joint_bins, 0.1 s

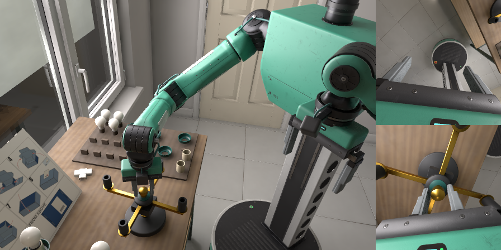R joints 50 18 -52 86 -131 105 163, 623 -96 140, 0 0 -100, -91 41 0, 37. L joints 101 60 -76 129 -70 105 -107, 411 254 443, 0 0 -100, 0 -100 0, 110. Torso joints 765. Base. Camera 850 454 840, -45 -66 -60, -84 54 4

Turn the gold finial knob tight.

128 128 127 128 128 128 126 96 128 128 128 128 128 128 128 255 128 128 128 128
